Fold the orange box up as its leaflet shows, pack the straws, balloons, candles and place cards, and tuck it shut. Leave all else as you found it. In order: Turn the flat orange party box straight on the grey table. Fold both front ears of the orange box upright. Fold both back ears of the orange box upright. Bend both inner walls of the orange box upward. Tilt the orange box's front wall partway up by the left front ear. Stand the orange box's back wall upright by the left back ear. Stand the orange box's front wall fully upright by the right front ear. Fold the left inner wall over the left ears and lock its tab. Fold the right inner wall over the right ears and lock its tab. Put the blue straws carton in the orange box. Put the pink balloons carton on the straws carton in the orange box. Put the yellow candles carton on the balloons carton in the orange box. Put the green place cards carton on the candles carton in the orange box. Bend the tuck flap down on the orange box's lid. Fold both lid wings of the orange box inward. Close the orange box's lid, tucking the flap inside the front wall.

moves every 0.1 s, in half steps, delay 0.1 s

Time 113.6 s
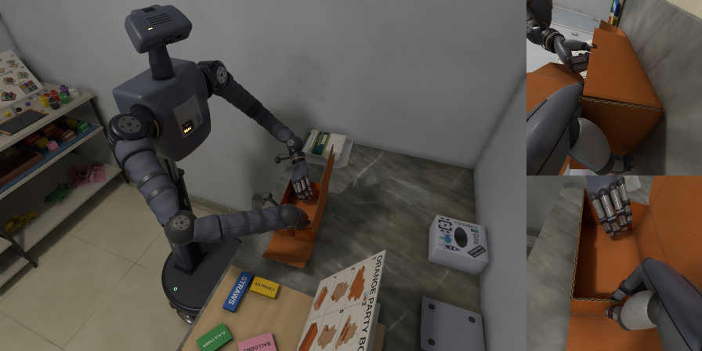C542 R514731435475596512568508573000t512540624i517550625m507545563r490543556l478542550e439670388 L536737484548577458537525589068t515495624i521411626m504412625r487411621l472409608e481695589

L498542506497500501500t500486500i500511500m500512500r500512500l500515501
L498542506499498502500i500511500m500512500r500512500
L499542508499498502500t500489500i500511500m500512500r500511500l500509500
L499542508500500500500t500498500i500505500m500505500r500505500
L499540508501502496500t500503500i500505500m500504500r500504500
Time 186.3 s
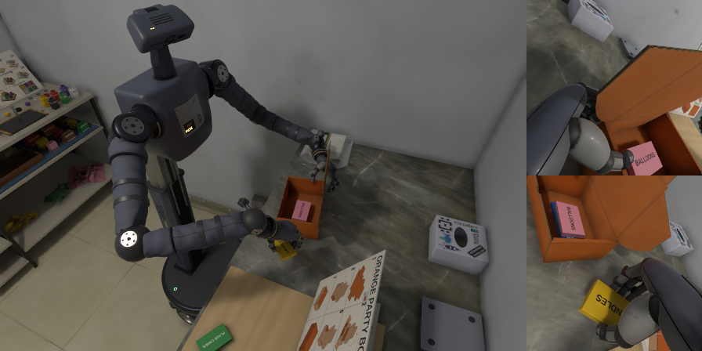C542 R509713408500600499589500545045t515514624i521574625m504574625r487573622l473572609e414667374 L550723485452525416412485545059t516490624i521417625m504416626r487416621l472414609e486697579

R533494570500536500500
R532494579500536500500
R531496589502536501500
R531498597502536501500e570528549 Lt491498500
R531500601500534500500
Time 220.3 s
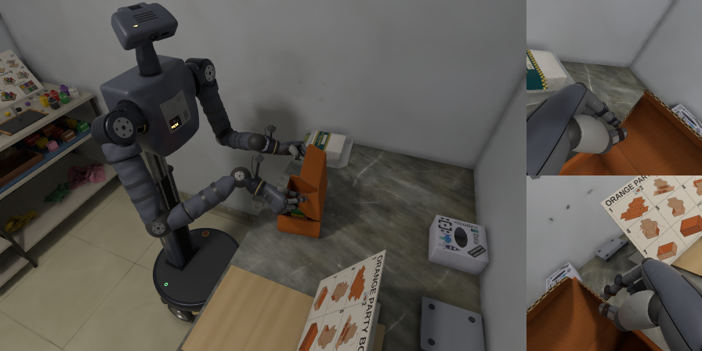C542 R523699439588540524526500403000t522539625i525556627m507545563r490543556l478541551e404705422 L535699489568540438432501426000t519460625i515441627m506455562r490457556l478459551e446714562

R467546523499498502500i495478489 L460548495499502502500t496485494i504526490e483500530
R470554515501502503500t501516494i503483493 L466554495501500503500e480500523
R473558512501504503500 L468556495501500504500
R475558511501504503500e471512516 L472554495501500504500
R484544503 L482540498501500503500t500483494
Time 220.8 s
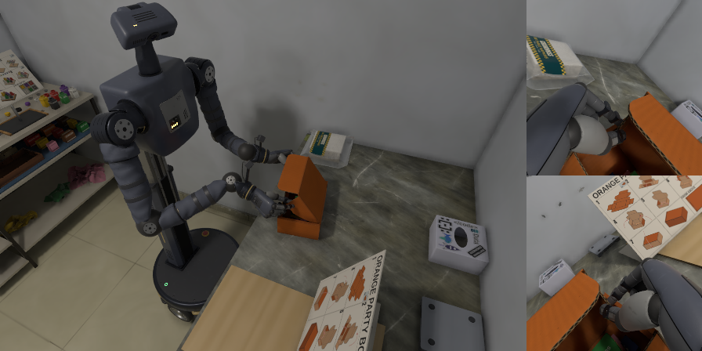C542 R514710442590539521523499403000t521539624i516555626m507545563r490543556l478541551e394709426 L526711491570540441435500424000t515461625i521442627m506455562r490457556l478459551e438714567

R492526491t499517494i503483493 L492522504
R494516485501500504500 L499512508
R496514486 L501510509t503482493i499523490
R499512491 L501508503
L499506497501504503500
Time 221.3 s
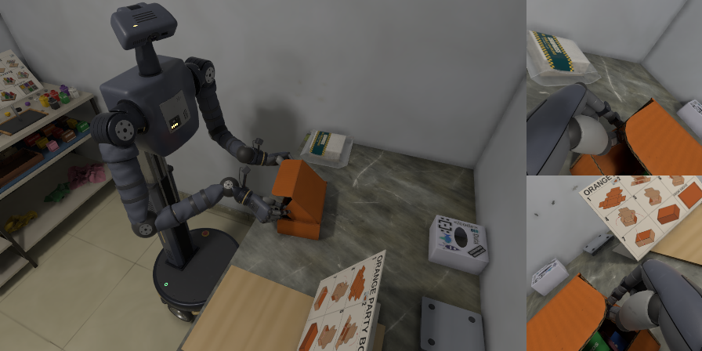C542 R512713440590540520522499403000t519540624i516554625m507545563r490543556l478541551e391709425 L526713494570540441435500424000t514461625i518446626m506455562r490457556l478459551e437714570

hold
Rt500515494i503483493 Lt506481493
Rt499514495i503484494 Lt505486495i502516494
Rt499511496i502487495 Lt501495499i500505499
Rt499509497i502489496 L501502498t500501500i500499500
Rt498508497i501490496 L501500498t499502500i499498500
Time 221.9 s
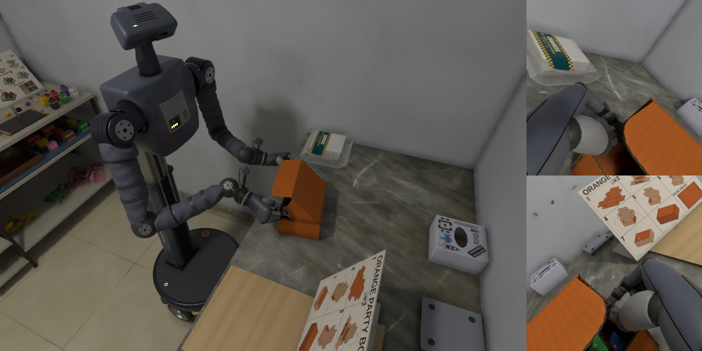C542 R512713440589540520522499403000t518539624i516554626m507545562r490543556l478541551e391709424 L525714493570540440435500424000t514462625i517445627m506455562r490457556l478459551e437714570

R502506501t498507498i501491497 L498498499t500503500i500497500
Ri501492497 L475496506t500503500i500494500
Rt498507498m500500501r500500501 L452494516501502503500t501511499i499485498m500501505r500502503l500500503e471496528
Rt498506498i501493498r500499501 L462492538502510511500t501518499i498475497m500501506l500501503e485488556
Rm500499502l501500501 L485488556504518520500t501523499i498472496m500500506r500502507l501502506e509476579
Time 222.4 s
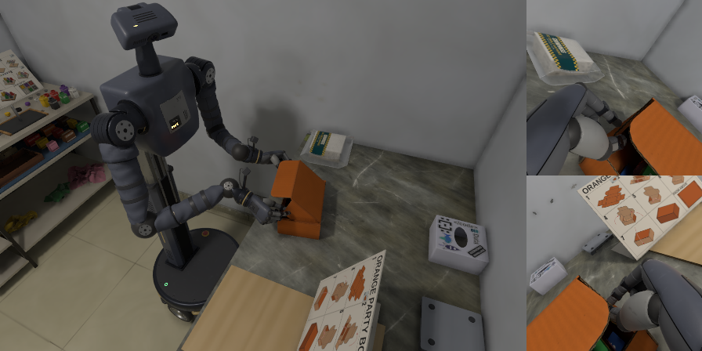C542 R512714439589540520523499403000t517538625i516554625m507545563r490543556l478541551e391709425 L518712497566543439432498426014t514474625i516433626m506456566r490458558l478459553e433713576

Rr500499501 L509486562506522525500t501525500i499474499m500501505r500500504l500501504e534468587
Rr500500501 L524486555506524527500m500500506r500500503l500500503e555462582
Rm500500501r500500501 L533484534506526527500t500510500i500494501r500500502l500500502
Rl500499501 L538482517507526530500r500500502
Rr500500501 L544480500507526530500r500500502
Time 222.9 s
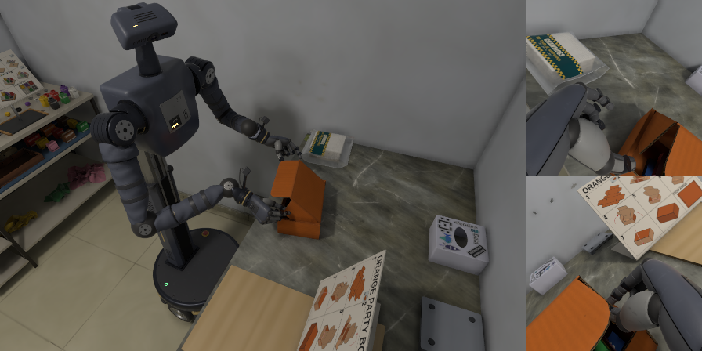C542 R512714440589541520522499403000t517538625i516554626m507544565r490542558l479541552e391709424 L523709509538560429420483443052t515499624i515407625m506456574r490459564l478460558e448703595

Rt498506498i501494498 L550482489507526530500r500500502l501500501
L552482484506524527500
L553480482506524527500r500501501
L553480480507526530500l500501501e586460476
L553480480507526530500
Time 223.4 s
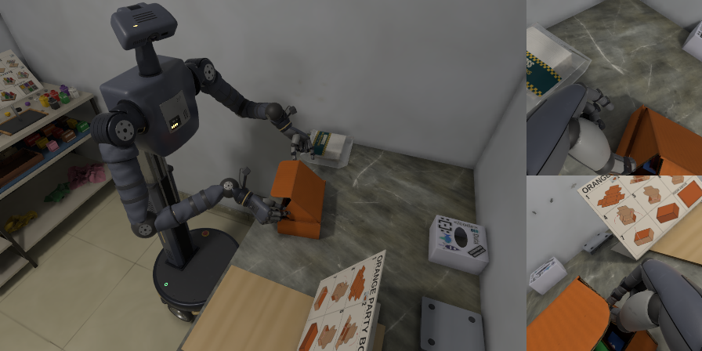C542 R512714440589541520522499403000t516538625i516554626m507544565r490542558l478540553e391709425 L536704505504570429415464461052t515499624i515408625m506456574r490460566l479461559e472694592

L553482480505524529500
L551486475505524529500
L547490467506526527500
Rt497506498m500500501 L545496460506526527500
L538508443507524528500
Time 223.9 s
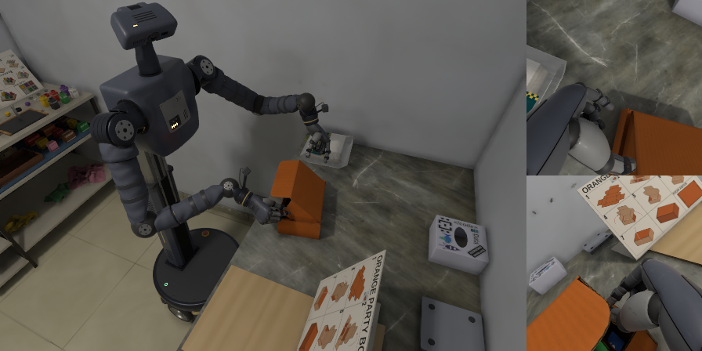C542 R512714440589541520522499403000t516538625i516554626m507544565r490542558l478540553e391709425 L548700497468569435420443479052t515499624i515408625m506456574r490460566l478461560e491684577

L531518428507524528500
L522532410506524525500
L514540401506522525500
L507544410505518523500
L501544422504516518500
